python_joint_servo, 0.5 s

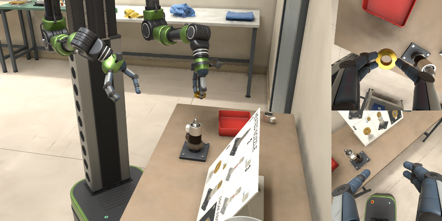R joints -1 -15 122 45 -76 71, 497 -129 260, 64 7 -77, 11 -99 0, 73, tips 0 -46 146, 12 45 147, -12 45 147. L joints 0 -2 107 15 -71 156, 502 195 185, -5 1 -100, 92 -40 -5, 35, tips 0 27 144, 12 -27 146, -12 -25 146. Torso joints 845. Base. Camera 1539 -621 765, -76 47 -45, 54 84 -1
right.servo_j([-0.017, -0.255, 2.130, 0.784, -1.330, 1.241])
right.gripper.move(0.073)
right.move_thumb(0.000, -0.046, 0.146)
right.move_index(0.012, 0.045, 0.147)
right.move_middle(-0.012, 0.045, 0.147)
left.servo_j([-0.004, -0.030, 1.859, 0.259, -1.235, 2.729])
left.gripper.move(0.035)
left.move_thumb(0.000, 0.027, 0.144)
left.move_index(0.012, -0.027, 0.146)
left.move_middle(-0.012, -0.025, 0.146)
torso.move(0.845)
base.move(0.000, 0.000, 0.000)

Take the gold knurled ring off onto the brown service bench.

right.servo_j([-0.018, -0.254, 2.128, 0.783, -1.330, 1.242])
right.gripper.move(0.074)
left.servo_j([0.062, -0.094, 1.929, 0.293, -1.264, 2.666])
left.gripper.move(0.021)
left.move_thumb(0.000, -0.003, 0.131)
left.move_index(0.012, -0.001, 0.136)
left.move_middle(-0.012, -0.002, 0.138)
base.move(0.000, 0.000, 0.001)
